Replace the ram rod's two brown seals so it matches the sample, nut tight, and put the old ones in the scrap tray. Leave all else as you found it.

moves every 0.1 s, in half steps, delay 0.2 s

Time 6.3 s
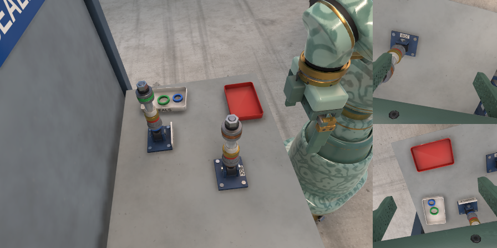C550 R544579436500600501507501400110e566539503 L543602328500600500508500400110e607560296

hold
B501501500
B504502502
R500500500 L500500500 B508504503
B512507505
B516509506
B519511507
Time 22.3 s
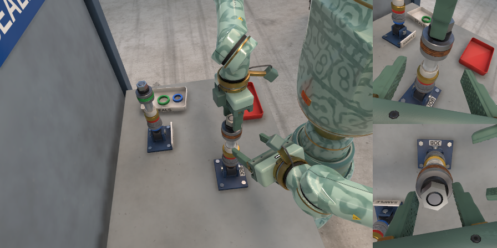C550 R513629356500600500533500406046e523566427 L521633341457542580588500547074e605586264

R500500500500548500500
R502498500500592500500
R502498502500610500500e494516503
R500500502500612500500
R500500500500614500500
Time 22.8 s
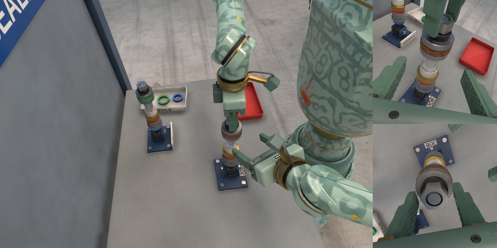C550 R513629356500600500476500403046e523568428 L521633341457542580588500547074e605586264

R502498500502614498500
R502498500502614498500
R500500500502614500500
R500500500502614500500
R502500500500612500500
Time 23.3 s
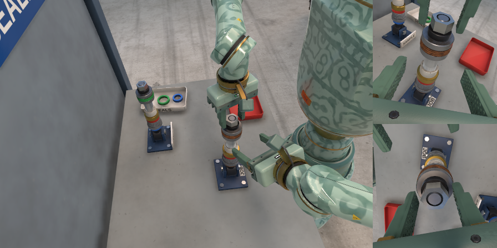C550 R513629356500600500403500477046e522571428 L521633341457542580588500547074e605586264

R502500502500614500500e494520503
R500498502502614500500
R500498500502614500500
R502500500502614500500
R502500500500612500500
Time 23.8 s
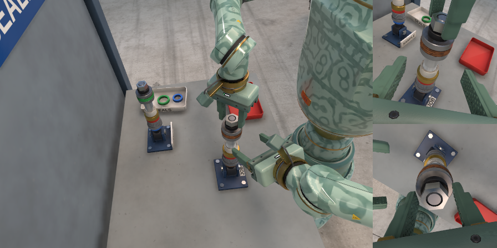C550 R513629356500600500443500582046e521575428 L521633341457542580588500547074e605586264

R500500502500614500500
R500498502502614500500e500522500
R500500500502614498500
R502500500500614500500
R502500500502614500500
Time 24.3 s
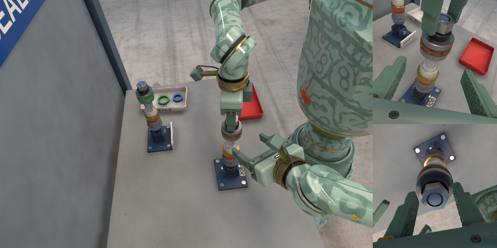C550 R513629356500600500537500593046e521580428 L521633341457542580588500547074e605585264

R500498500502614500500
R500500500502614500500
R502500502500614498500
R502500502500606498460
R500500502500564500460
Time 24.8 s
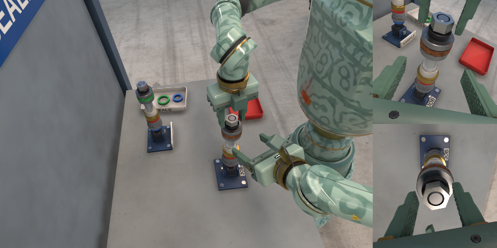C550 R513629356500600500599500510046e521585427 L521633341457542580588500547074e605586264

R500498500500522500460
R498498500500502500490
R500498500500490500490
R500498500500450500490e500496500
R500498500500408502500
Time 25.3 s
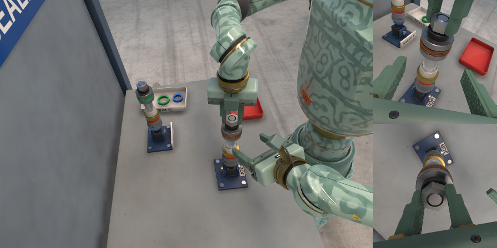C550 R513629356500600500599500489029e521586427 L521633341457542580588500547074e605586264

R500498500498390502500
R500498500498386502500
R500498500498384502500
R500498500498388502500
R500498500498386502500
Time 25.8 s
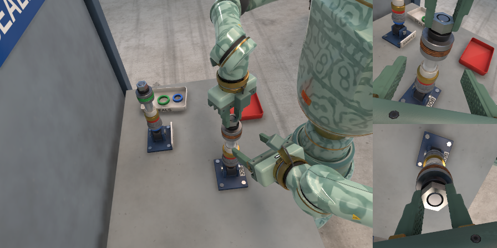C550 R513629356500600500568499574029e521581428 L521633341457542580588500547074e605586264

R500498500498386502500e500488502
R500498500498386500500
R502498500496386500500
R502498500496386500500
R502498500496386500500
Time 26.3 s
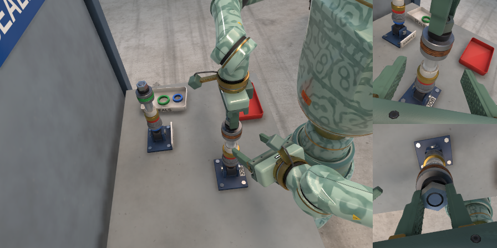C550 R513629356500600501456499590029e521576428 L521633341457542580588500547074e605586264

R502498500496386500500
R502498500498388500500
R502498500498386500500
R500498500498386500500e500496502
R500498500498386500500
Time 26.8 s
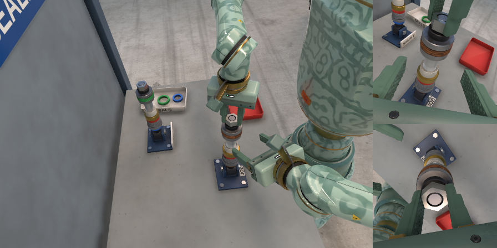C550 R513629356499600501401499513029e522571428 L521633341457542580588500547074e605586264

R500498500498388498500
R500498500498386498500
R500498500498386498500
R500498500498386498500
R500498500498386498500
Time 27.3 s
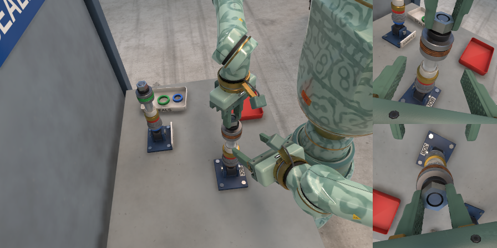C550 R513629356499600501443500418029e523568427 L521633341457542580588500547074e605586264

R500498500498386498500
R500498500498394500500
R500498500498436498500
R500498500498478498500
hold
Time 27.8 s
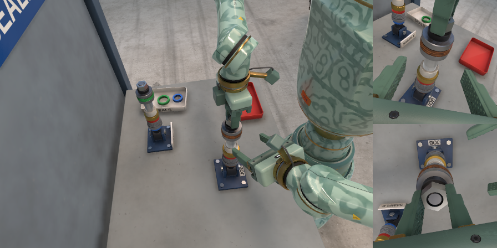C550 R513629356500600501533501406029e524566427 L521633341457542580588500547074e605586264

hold
R500498500498500500517
hold
hold
hold
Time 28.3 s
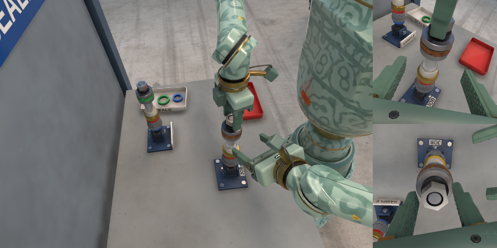C550 R513629356499600500534500406046e523566427 L521633341457542580588500547074e605586264

R502500500500526498500
R502500500500574498500
R500498500500604500500e496512502
R500498500502612500500
R502500500502614500500
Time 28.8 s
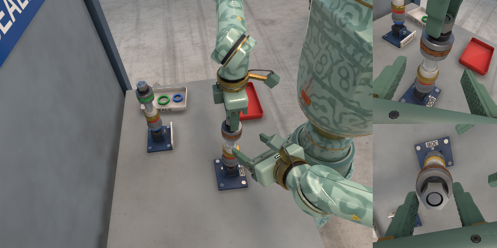C550 R513629356500600500486500401046e523567428 L521633341457542580588500547074e605586264

R502500500500614500500
R500498502500612500500
R500498502500612500500e496512502
R500500500502614500500
R502500500502614498500
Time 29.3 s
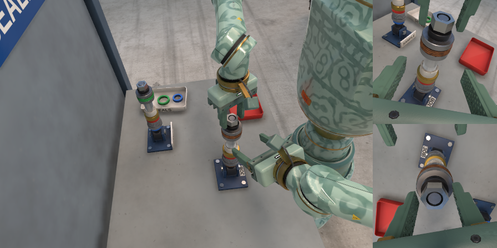C550 R513629356500600500406500466046e522570428 L521633341457542580588500547074e605586264

R502500500500614500500
R500498500500614500500e496518504
R500498502500614500500
R502500502502614500500
R502500500502614500500
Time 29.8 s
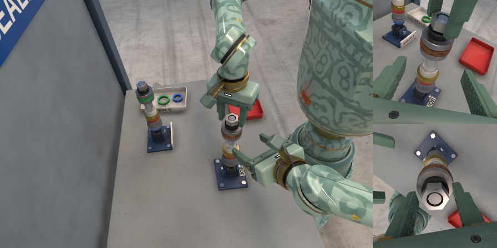C550 R513629356500600500426500568046e521574428 L521633341457543580588500547074e605586264

R502500500502612498500
R500500500500614500500e498522500
R500498500500612500500
R500498502502612498500
R502500502502614498500
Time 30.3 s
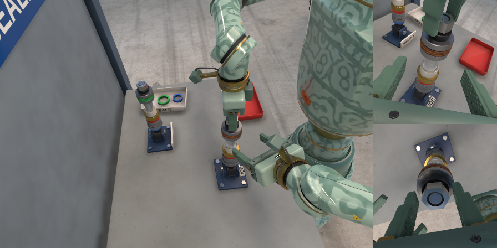C550 R513629356500600500526500597046e521578428 L521633341457542580588500547074e605586264

R502500500502614500500
R502500500502614500500
R502500500502612500500e502526498
R500500500500614500500
R500500500500588500460
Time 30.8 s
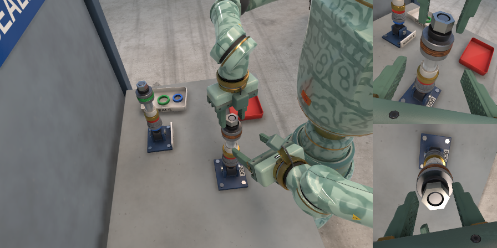C550 R513629356500600500598500522046e521584427 L521633341457542580588500547074e605586264

R502498502500540500460
R502498502500510500463
hold
R500498502500472500500
R500498502500426500500
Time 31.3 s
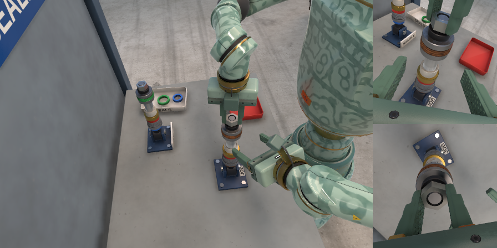C550 R513629356500600500599500484029e521586427 L521633341457542580588500547074e605586264

R500498502500396500500
R500498502500386500500
R500498502498384500500
R500498502498384502500e498484502
R500498500498384502500
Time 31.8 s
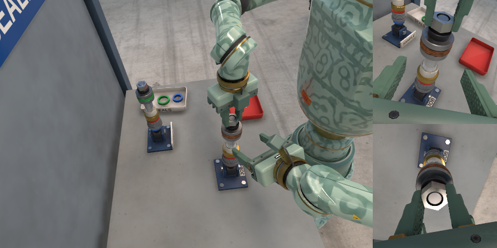C550 R513629356500600500576500565029e521580428 L521633341457542580588500547074e605586264

R500498500498384502500
R500498500498384502500
R500498500498386502500
R500498500496388500500
R500498500496386500500
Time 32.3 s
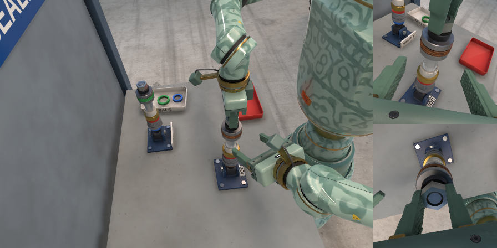C550 R513629356500600501476499597029e522575428 L521633341457542580588500547074e605586264

R500498500496386500500
R500498500496384500500e499492506
R500498500496384500500
R500498500496386500500
R500498500496388500500
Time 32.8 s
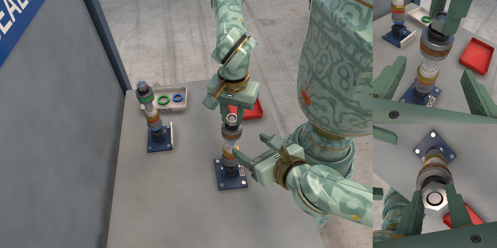C550 R513629356500600501403499523029e522571428 L521633341457542580588500547074e605586264

R500498500498388500500
R500498498498386500500
R500498498498384500500
R500498500498384500500e500496502
R502498500498386498500
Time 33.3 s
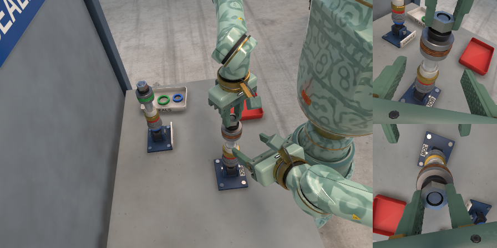C550 R513628356499600501434500425029e523568427 L521633341457542580588500547074e605586264

R502498500498388498500
R502498500496386498500
R502498500498412498500
R502498500498458500500
hold
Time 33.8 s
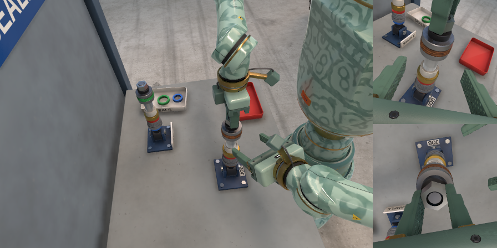C550 R513628356500600501529501404029e524566427 L521633341457542580588500547074e605586264

hold
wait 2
R502498500498500498517
hold
hold
R500500500
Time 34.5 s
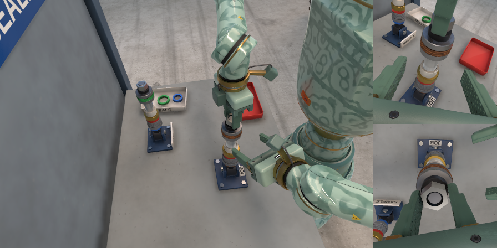C550 R513628356500600500533500406046e524566427 L521633341457542580588500547074e605586264

R500500500500526500500
R500500500500572500500
R502500500502604500500
R502498500502614500500e496516500
R500498500500614500500
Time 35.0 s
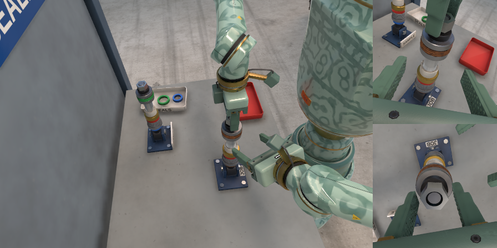C550 R513628356500600500487500401046e523567427 L521633341457542580588500547074e605586264

R498500502500614500500
R500500502502614500500
R502498500502614500500
R502498500500612500500
R502500500500612500500
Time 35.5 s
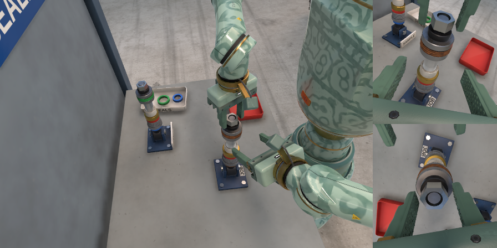C550 R513628356500600500406500467046e522570428 L521633341457542580588500547074e605586264

R500500502502614500500
R500500500502614500500
R502498500500612500500e496520502
R502498500500612500500
R500500502500616500500
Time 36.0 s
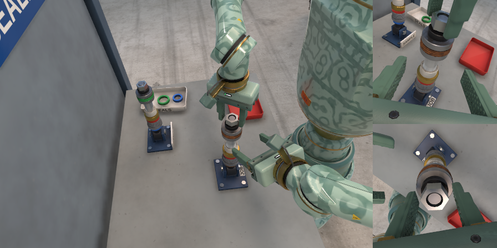C550 R513628356500600500434500575046e522573428 L521633341457542580588500547074e605586264

R500500502502614498500
R500500500502612498500
R502500500502614500500
R502500502502614500500
R502498500500612500500e498524500
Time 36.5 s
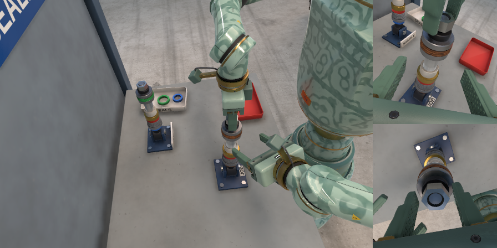C550 R513628356500600500527500596046e521577428 L521633341457542580588500547074e605586264

R500500500500614500500
R500500502502614500500
R502498502502614498500
R502498500502614498500
R500500500502588500460
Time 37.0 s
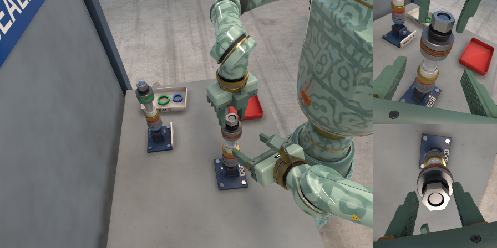C550 R513628356500600500598500521046e521583428 L521633341457542580588500547074e605586264

R500500500500542500460
R502500500500510500463
hold
R500500502498472500500
R500500500498426500500
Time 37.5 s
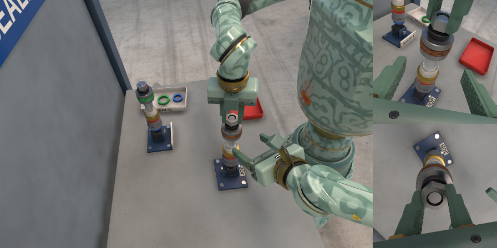C550 R513628356500600500598500481029e521585427 L521633341457542580588500547074e605586264

R500500500500396502500e500486502
R500500500498386502500
R500500500498386502500
R500500500498386502500
R500500500498384500500
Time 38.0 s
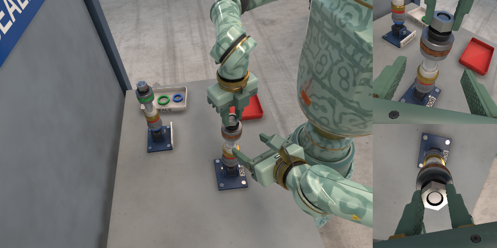C550 R513628356500600501576499566029e521580427 L521633341457542580588500547074e605586264

R500500500498386500500
R500500500496386500500
R500500500496386500500
R500500500496386500500e500492504
R500500500496388500500
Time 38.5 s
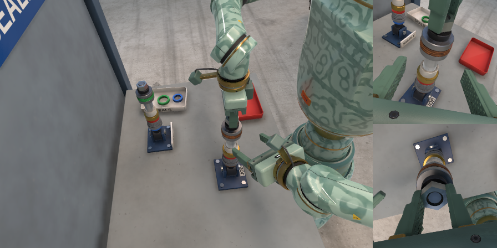C550 R513628356500600501476499597029e522574428 L521633341457542580588500547074e605586264

R500500500496386500500
R500500500496384500500
R500500500496384500500
R500500500496386500500
R500500500498388500500
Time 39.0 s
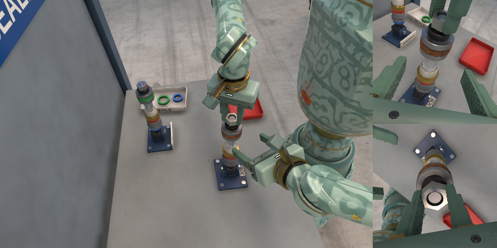C550 R513628356500600501403499523029e522570428 L521633341457542580588500547074e605586264

R500500500498386500500e500496500
R500500500498386500500
R500500500498386498500
R500498500498386498500
R500494500498386500500
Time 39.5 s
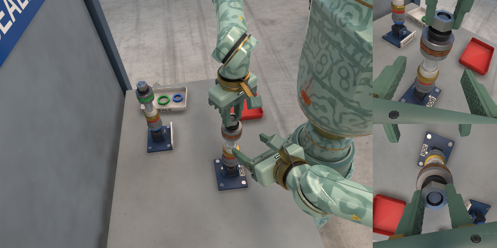C550 R513628356499600501443500418029e523568427 L521633341457542580588500547074e605586264

R502490500498386498500
R502488500498386498500
R502486500498412500500
R502488500498460500500
hold
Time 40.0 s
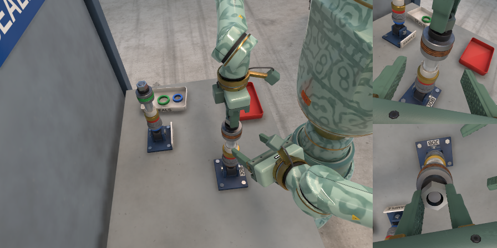C550 R513627356500600500529500404029e524564427 L521633341457542580588500547074e605586264

R500500500
R500500500500500500500
hold
hold
R502486500
R500472502 L500500504
